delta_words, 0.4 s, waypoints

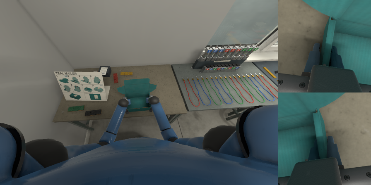R 105 828 432, -5 86 51, 100 0 9, 14. L -128 829 411, -4 86 50, 100 -1 9, 21. Base. Camera 857, 0 85 53, 100 0 0

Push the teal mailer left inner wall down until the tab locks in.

R right 0 tipaway 0 close 5 L up 1 tipaway 0 B500500500
